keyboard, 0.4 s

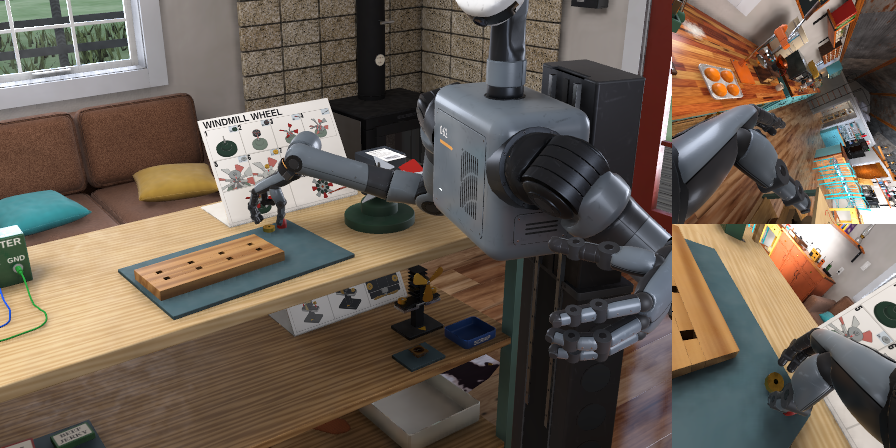R -197 725 1831, -1 100 0, -92 -1 38, 42, tips 17 17 124, 26 76 125, 6 77 125, -13 40 67. L 223 364 709, -98 1 22, 21 -34 92, 96, tips 17 13 122, 29 -106 124, 6 -107 125, -18 -107 121. Base. Camera 772, -1 38 93, 100 3 0

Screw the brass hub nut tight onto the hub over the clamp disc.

R> d1 f17 s1
